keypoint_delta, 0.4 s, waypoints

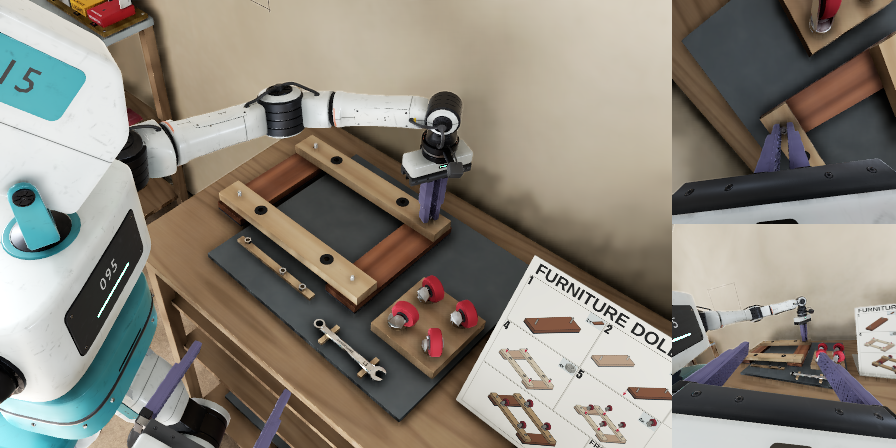R -128 822 489, 36 7 93, 88 29 -37, 128. L 201 1006 984, 0 100 0, -93 0 -36, 12. Base. Camera 1076, 1 73 69, 100 -1 0

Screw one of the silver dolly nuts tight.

R500500501 L500500500505500527493500477 B500500500
